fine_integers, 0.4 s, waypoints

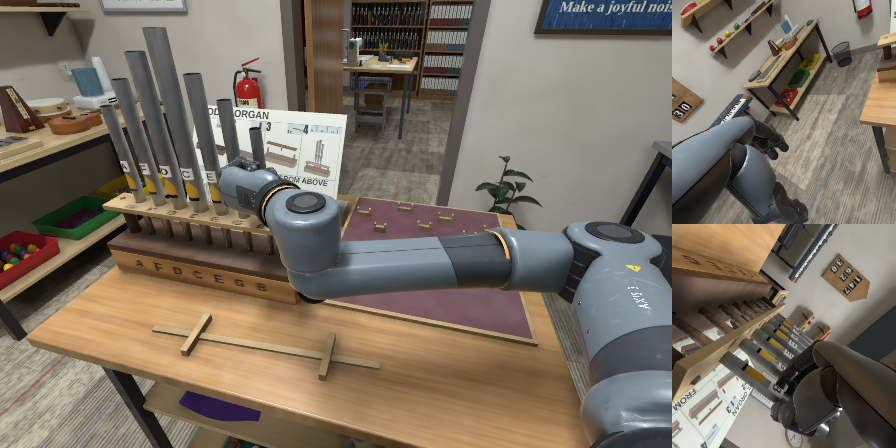R 642 -139 248, 89 -47 -1, 47 89 -2, 13, tips 17 32 123, 25 61 124, 6 61 124, -14 43 56. L 458 442 288, 1 0 -100, -95 -31 -1, 68, tips 17 -4 124, 27 -89 125, 6 -89 125, -13 -40 66. Base. Head -25 33. Camera 131 -38 474, 76 -36 -54, -43 -90 0
64193,-13876,24795,3689,15533,-3915,1284,1666,3180,12270,2479,6114,12444,560,6113,12447,-1357,4296,5627,45813,44192,28761,-25394,18395,-144,6803,1690,-450,12355,2741,-8896,12480,560,-8909,12484,-1311,-4024,6624,0,0,0,-4406,5723

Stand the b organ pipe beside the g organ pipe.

64196,-13856,24656,3690,15538,-3920,1524,1664,3015,12283,2482,6303,12464,560,6295,12474,-1349,4306,5630,45791,44193,28769,-25392,18394,-147,6786,1700,-410,12354,2781,-8957,12478,560,-8951,12477,-1327,-4026,6571,2,3,-1,-4383,5736
